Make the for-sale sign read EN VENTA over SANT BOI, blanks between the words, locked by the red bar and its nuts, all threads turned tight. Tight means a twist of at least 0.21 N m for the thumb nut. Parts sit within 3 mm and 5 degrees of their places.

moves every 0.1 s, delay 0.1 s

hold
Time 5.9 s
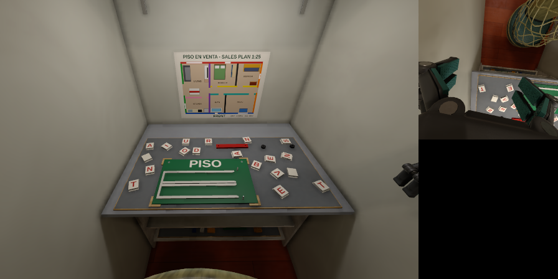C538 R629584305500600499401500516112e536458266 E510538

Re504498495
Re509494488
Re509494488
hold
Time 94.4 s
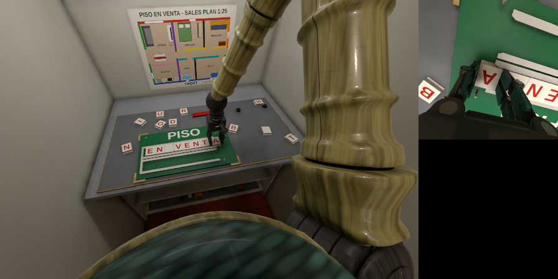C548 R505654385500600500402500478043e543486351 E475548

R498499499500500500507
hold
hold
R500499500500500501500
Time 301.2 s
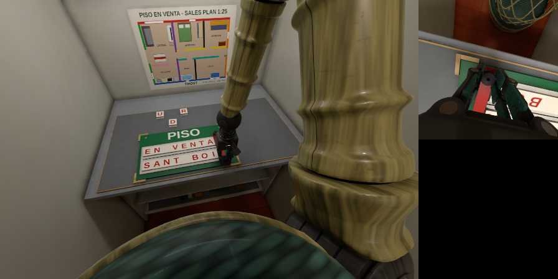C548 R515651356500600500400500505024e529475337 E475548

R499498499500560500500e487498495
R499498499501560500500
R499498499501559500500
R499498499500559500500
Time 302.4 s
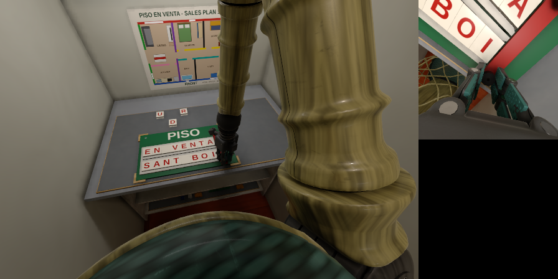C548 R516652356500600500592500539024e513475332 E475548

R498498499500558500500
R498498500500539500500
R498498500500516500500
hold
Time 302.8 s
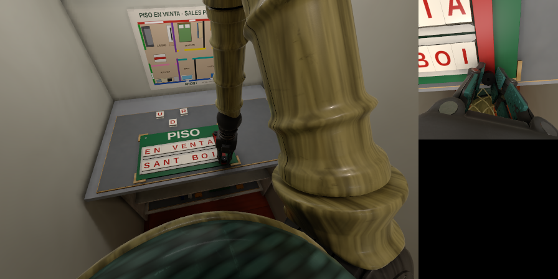C548 R516652356500600500598500482024e506476330 E475548

hold
R500500500500500500500
hold
hold
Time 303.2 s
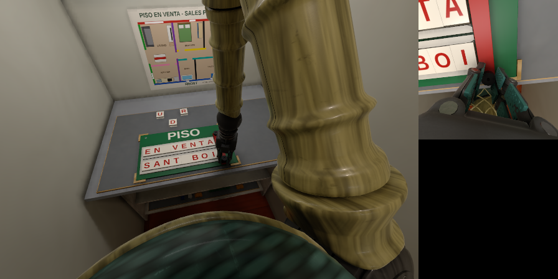C548 R516652356500600500598500481024e506476330 E475548

hold
R500500500500500500500
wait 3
R500500500500500500510
R500500500500500500509
hold
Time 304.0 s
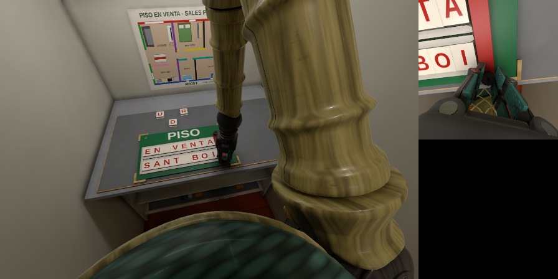C548 R516652356500600500598500480033e507476330 E475548

hold
R500499499500496500500
R499499499500476500500
R498499499500454500500
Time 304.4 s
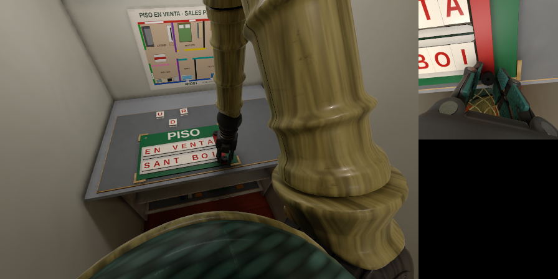C548 R516652356500600500600500495033e508476331 E475548

R499499500500443500500
R500500500500442500500
R500500499500442500500
R500500499500442500500
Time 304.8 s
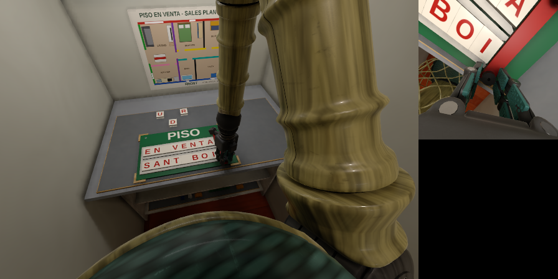C548 R515652356500600500569500573033e516475333 E475548

R500499500500442500500
R500499500500442500500
R500500500500442499500
R500500500500442499500
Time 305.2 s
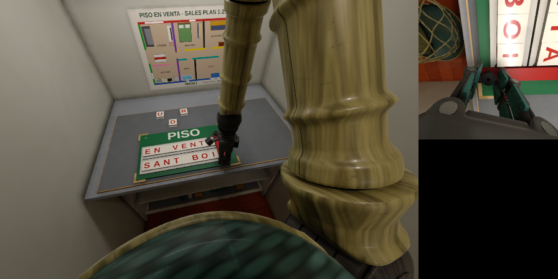C548 R515652356500600500489500599033e520475334 E475548

R500500500500442500500e514500505
R500500500499442500500
R501500500499442500500
R500500500500442499500
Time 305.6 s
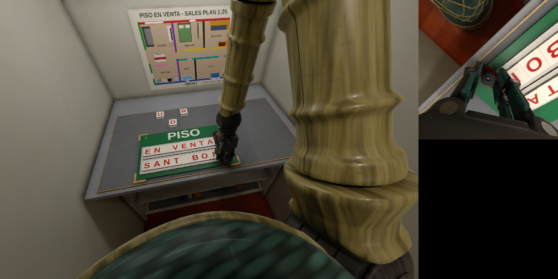C548 R515652356500600500416500555033e526475336 E475548

R500499499500442499500e515500504
R500499499499442500500
R501500501499442500500
R501501501500442500500
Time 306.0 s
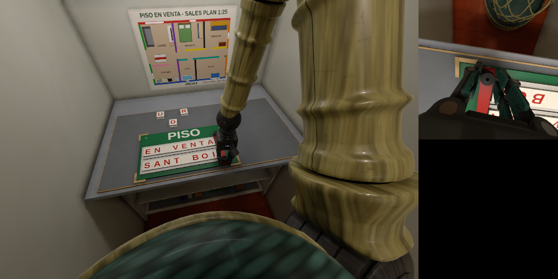C548 R515652356500600500404500471033e534475339 E475548

R499500500500442500500
R499499499500442499500
R500500500500442499500
R500500500499445500482
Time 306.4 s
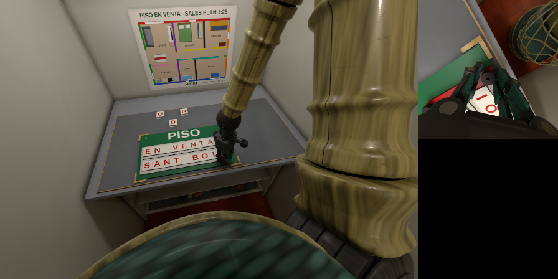C548 R515652356500600500461501408033e545478342 E475548

R500500500499464500500e538510509
R500500500500486500500
hold
R500500500500504500500
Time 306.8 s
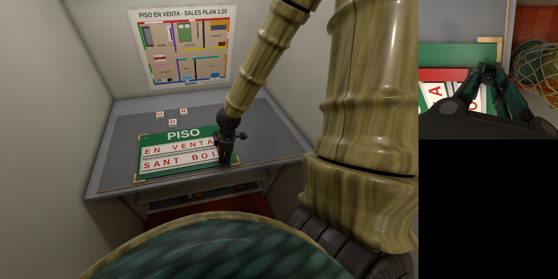C548 R515651356500600500493500400024e555480345 E475548

R500500500500523500500
R500500499500546500500
R500500499501557500500
R500500499501560499500
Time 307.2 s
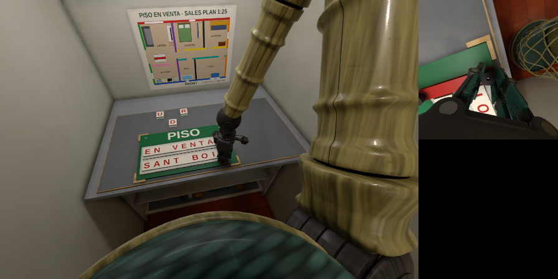C548 R516652356499600500442500418024e543477341 E475548

R500500499501560499500
R500499499501560500500
R500499499501560500500
R500499499500560500500
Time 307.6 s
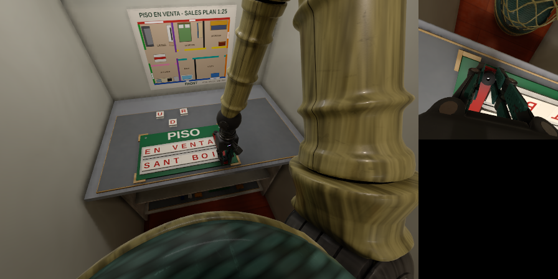C548 R515652356500600500400500493024e530475337 E475548

R500499499500560500500e486499496
R500499499500559500500
R499499499501559500500
R499499499501559500500
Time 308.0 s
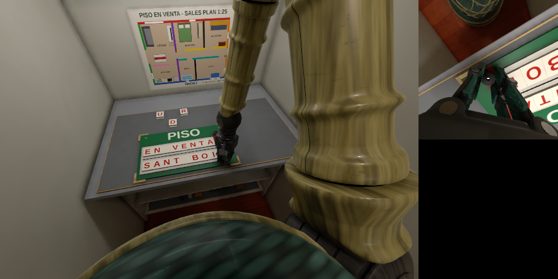C548 R515652356500600500431500573024e524475336 E475548

R499499499500559500500
R499499499500559500500e492499497
R499499499501559500500
R499499499501558500500
